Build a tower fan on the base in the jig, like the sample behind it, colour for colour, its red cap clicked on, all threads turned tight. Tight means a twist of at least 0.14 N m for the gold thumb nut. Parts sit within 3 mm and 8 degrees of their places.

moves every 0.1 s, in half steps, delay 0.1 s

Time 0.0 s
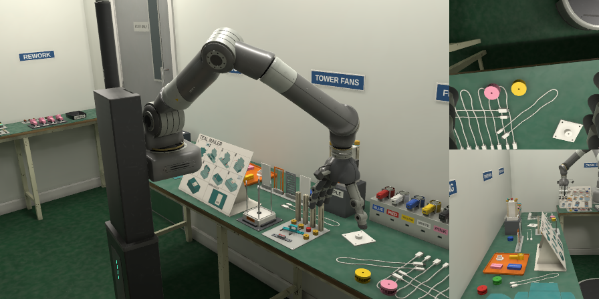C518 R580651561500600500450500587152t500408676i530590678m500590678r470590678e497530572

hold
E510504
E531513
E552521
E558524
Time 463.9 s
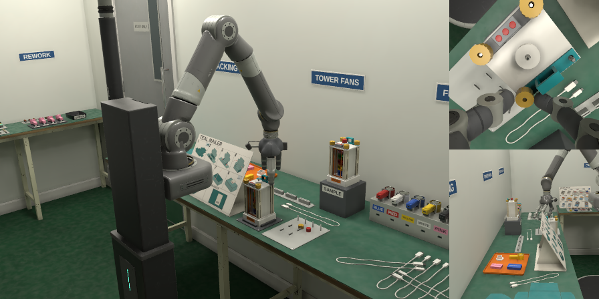C518 R540670682500600500507500600023t500476676i530615665m500522678r470615665e494520649

Ri500505495r500505495
Ri500505495r500505496
Ri500505496r500507494
Rt500505500i500504497m500495500r500508493
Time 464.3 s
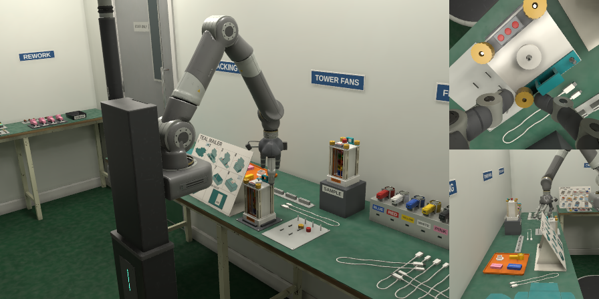C518 R540670682500600500506500600024t500475676i530620660m500522678r470617664e494521649

R500498500
R500498500500524500500
R500500500501564498500t500501499m500496498r500502498
R500500500501592498500t500504498i500495505m500490496r500499501
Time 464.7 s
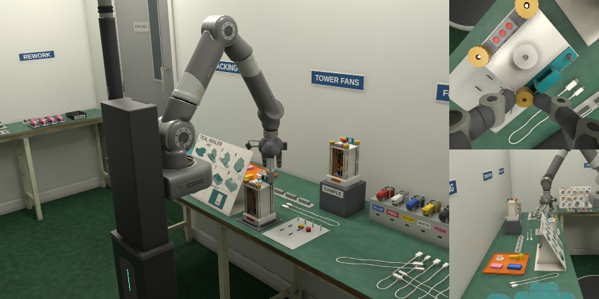C518 R540670682500600500521500598019t500478676i530624657m500520679r470623659e494520649

R500500500500600500500t500508497i500493506m500485494r500495504
R500500500500600500500i500493506r500492507
R500498500500600500500t500509497i500492506m500486495r500491507
R498498499500600500500i500492506r500492506
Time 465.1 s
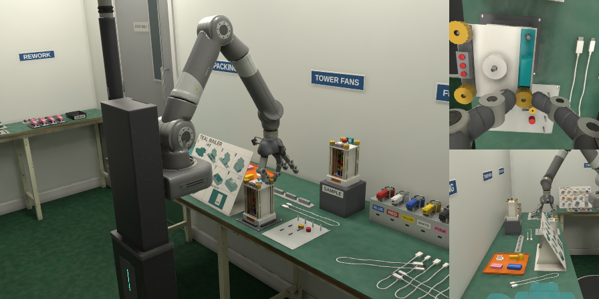C518 R540670683500600500583500556017t500478675i530618663m500518678r470616664e490521655

R500500500500600500500i500492506r500492505
R500498500500578500500t500509497i500492505
R500498500500536500500i500492505r500495503
Ri500494504r500494504
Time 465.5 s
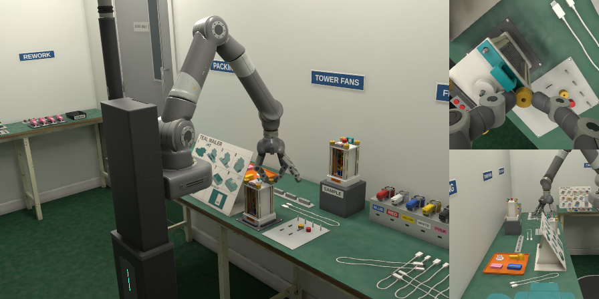C518 R540670683500600500600500495016t500479675i530608670m500518678r470607670e486522660

Ri500493504r500493504
Ri500496502r500496502
hold
Rt500505499i500502499m500493498r500501499
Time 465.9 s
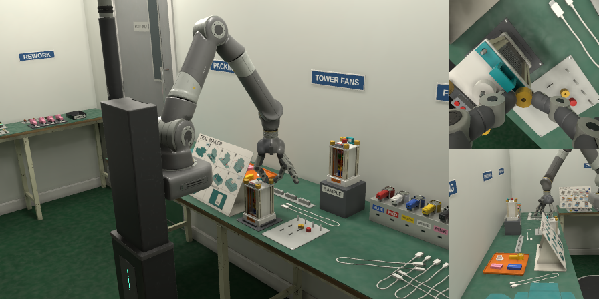C518 R540670682500600500600500495016t500479675i530601674m500518678r470600674e486522660

Rt500499500m500499500r500502499
R500498500501476498500t500498500m500501500
R500498500501436498500t500497500m500503500r500501500
R498500499500408500500
R500500500500400500500e518496479
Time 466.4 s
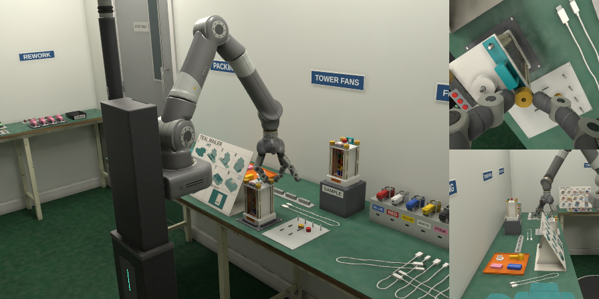C518 R540670683501600500598499518021t500476676i530603673m500520678r470603673e487521658

R500500500500400500500t500500499
R500500500499400502500t500500499i500510494m500501500r500510494
R500500500499400502500t500499500i500514491r500516489
R500500500500400500500t500500501r500515489
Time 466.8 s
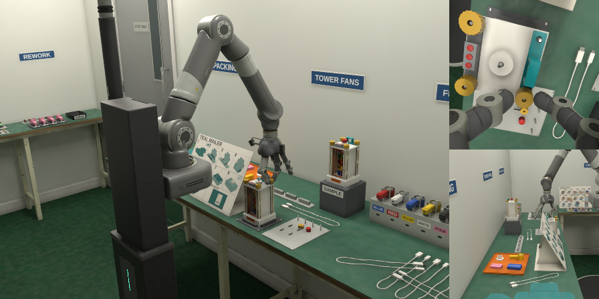C518 R540670683500600500557500582023t500476675i530605672m500522678r470605672e491520653

R500500500500424500500i500507494r500509493
R500500500500464500500i500505496r500509492
R500500500i500505496r500508493
Ri500506495r500505496
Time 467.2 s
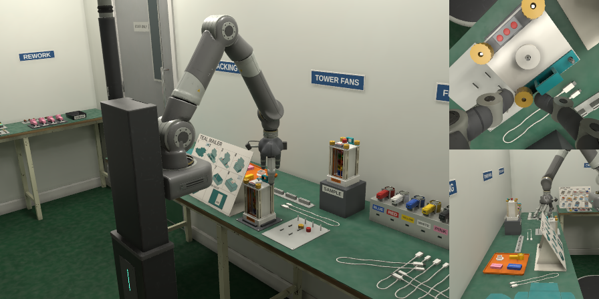C518 R540670683500600500506500600024t500475676i530615665m500523678r470619662e494520649

Ri500505496r500505496
Rt500502499i500505495m500498499
Rt500505499i500503497m500493498r500501499
R500500500500524500500t500504500i500503497m500496500r500502498
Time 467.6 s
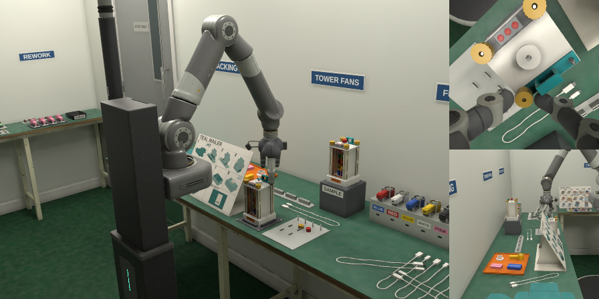C518 R540670683500600500506500600023t500476676i530621660m500522678r470623658e494520649

R500500500500566500500t500502499m500497499r500501498
R500500500500592500500t500505498i500496503m500492497r500499501
R500500500500600500500t500508497i500493506m500487495r500495504
R500500500500600500500t500509497i500492506m500487495r500493506
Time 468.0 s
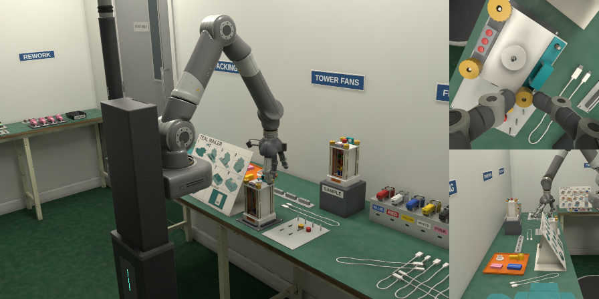C518 R540670683500600500547500588018t500478676i530623658m500519678r470621661e492520652

R498500499500600500500t500509497i500492506m500487495r500492506
R498498499500600500500i500492506m500487495r500492506
R500498500500600500500i500492505r500493505
R500500500500578500500i500492505r500494504
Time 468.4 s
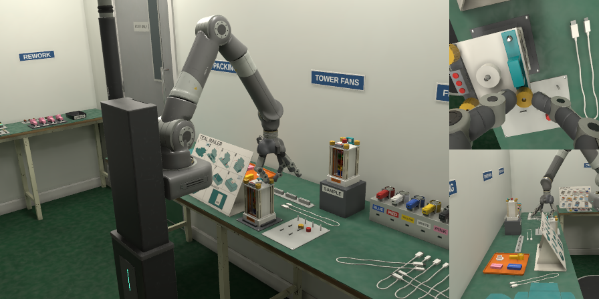C518 R540670682500600500595500530017t500479675i530613666m500519677r470612667e488521658

R500498500500536500500i500492505
Ri500492505
Ri500492504r500497501
Ri500492504r500497502
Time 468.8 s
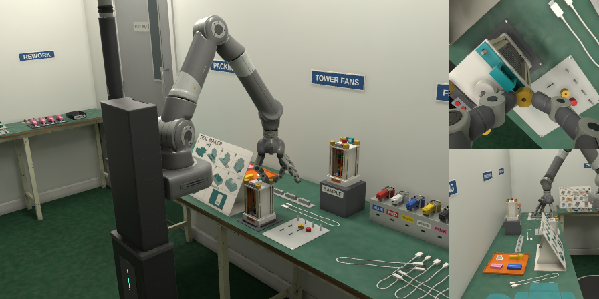C518 R540670682500600500600500494017t500479675i530604672m500519677r470607671e486522660

Rt500504499i500499501m500493498r500499500
Rt500499500i500505498m500499500r500502499
R500500500500476500500t500498500m500501500
R500500500500436500500m500502500
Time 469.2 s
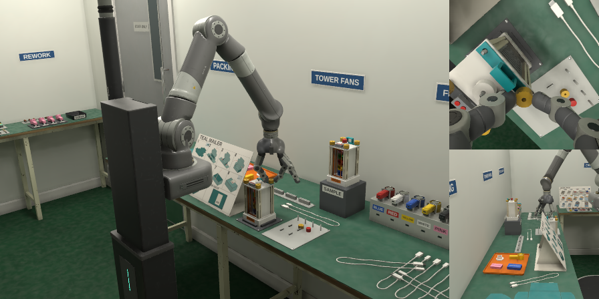C518 R540670682500600500600500495018t500478676i530600674m500519678r470605672e486522660

R500500500500408500500
R500500500500400500500
R500500500500400500500
R500500500500400500500t500499500i500503498r500502499e514498477
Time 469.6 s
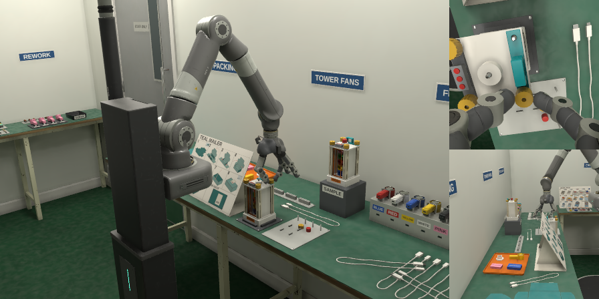C518 R540670683500600500584500554021t500477676i530603673m500521678r470607671e489521655

R500500500500400500500
R500500500500400500500
R500498500500422500500i500510493m500501500r500508494
R500500500500464500500i500511492r500507495
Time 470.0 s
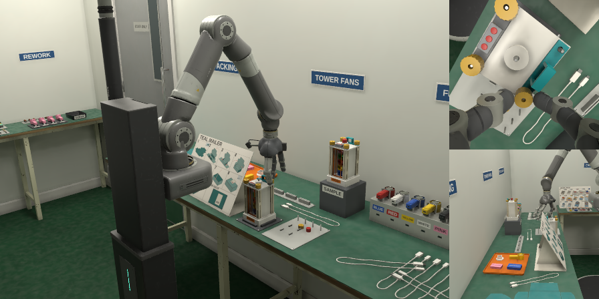C518 R540670683500600500532500595022t500476676i530605671m500521678r470609670e493520650

R500500500i500513491m500501500r500511491
Ri500510493r500508493
Rt500499500i500507494m500501500r500505496
Rt500505500i500504496m500496500r500508493
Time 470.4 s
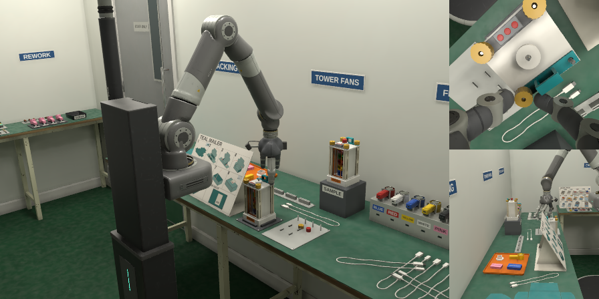C518 R540670683500600500506500600023t500476676i530620661m500522678r470617663e494520649

Ri500502498
R498500499500524500500m500496500
R498500499500564500500t500501499m500497499r500502498
R500500500500592500500t500504498i500501499m500491497r500499501
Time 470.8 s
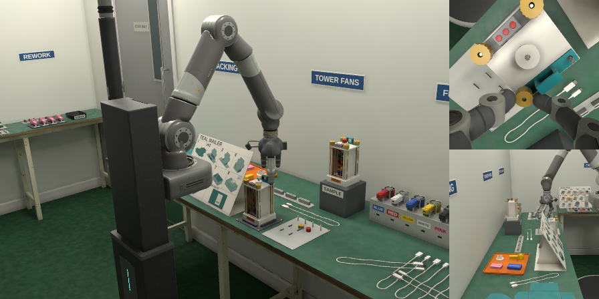C518 R540670682500600500514500599019t500478676i530621661m500520678r470622659e494520649

R500500500500600500500t500508496i500496503m500486494r500495504
R500500500500600500500i500492506r500492506
R500500500500600500500t500509497i500492506m500486495r500491507
R500500500500600500500i500496503r500492506
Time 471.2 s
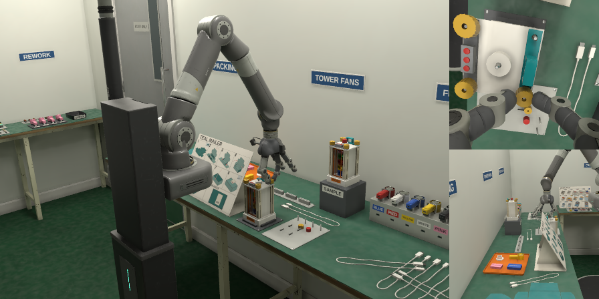C518 R540670682500600500577500564017t500479675i530614666m500519677r470617663e490521655

R500500500500600500500i500499501r500492505
R500498500500578500500r500494504
R499498502501536498500r500494503
Rt500509497i500499500r500494504
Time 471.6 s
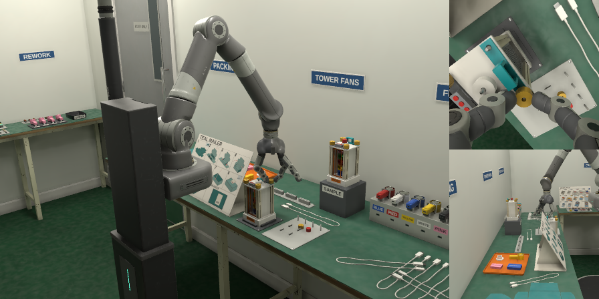C518 R540670682500600500600500498017t500479675i530609670m500519678r470607670e486522660

hold
R500500500i500499501r500495502
Rt500504499m500493498r500499500
Rt500499500i500501500m500499500r500503498
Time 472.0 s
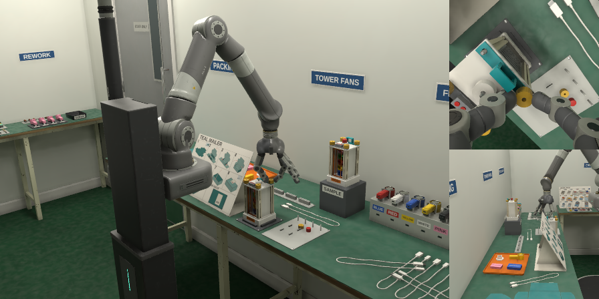C518 R540670683501600500600499495017t500479675i530608670m500519678r470601674e485522660

R500500500499476502500t500498500m500501500
R500500500499436502500t500498500m500502500
R500500500500408500500
R501500498500400500500
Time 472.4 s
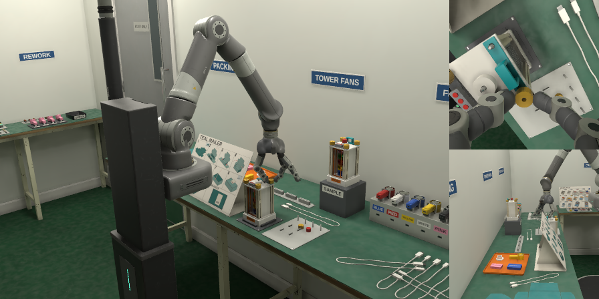C518 R540670683500600500598500518020t500477676i530607671m500521678r470604672e487521658

R501500498500400500500
R500500500500400500500e516498478
R500500500500400500500i500506496m500501500r500508495
R498500499500400500500r500509494
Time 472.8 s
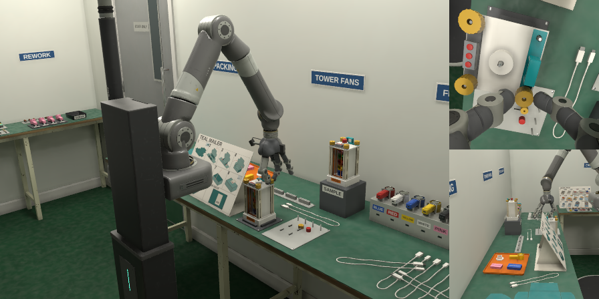C518 R540670682500600500557500582022t500476676i530607671m500521678r470604672e491520653

R500500500500424500500t500499500i500506496r500511492
R500500500500464500500i500506496r500511492
Ri500506495r500509493
Ri500506495r500507494
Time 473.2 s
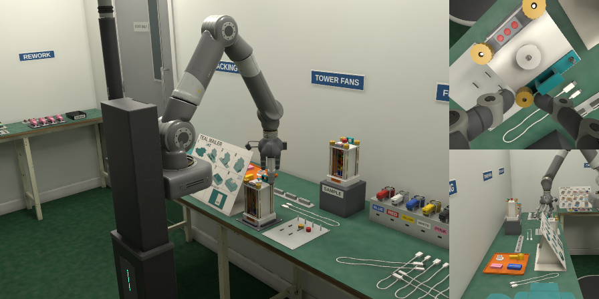C518 R540670682500600500507500600023t500476676i530613667m500522678r470614665e494520649

hold
Ri500506495
Rt500505500i500509492m500495500r500503498
hold
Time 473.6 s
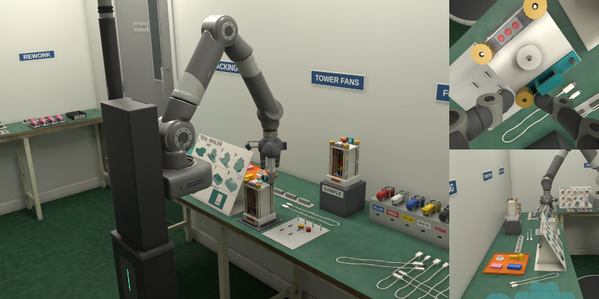C518 R540670682500600500506500600023t500476676i530616664m500522678r470622659e494520649

R502498501499524502500
R502498501499566502500t500502499i500505496m500495498r500499501
R500500500500592500500t500505498i500501499m500490496r500496504
R498500499500598500500t500508496i500496503m500485494r500491507
